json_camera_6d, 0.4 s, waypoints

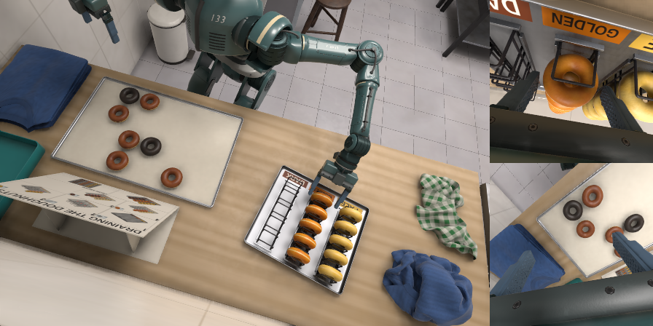R -426 -400 833, -9 41 91, 78 60 -19, 110. L 269 119 956, -39 84 38, 88 46 -12, 86. Base. Camera 1738, 9 -41 -91
{"right": {"position": [-0.426, -0.400, 0.833], "rotation": [0.618, -0.691, 0.374, 0.781, 0.595, -0.191], "gripper": 0.110}, "left": {"position": [0.269, 0.119, 0.956], "rotation": [0.273, -0.294, 0.916, 0.881, 0.459, -0.115], "gripper": 0.086}, "base": [0.000, 0.000, 0.000]}

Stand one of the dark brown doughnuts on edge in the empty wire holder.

{"right": {"position": [-0.427, -0.400, 0.834], "rotation": [0.618, -0.691, 0.374, 0.781, 0.595, -0.191], "gripper": 0.110}, "left": {"position": [0.258, 0.091, 0.894], "rotation": [0.329, -0.265, 0.907, 0.863, 0.474, -0.175], "gripper": 0.086}, "base": [0.000, 0.000, 0.000]}
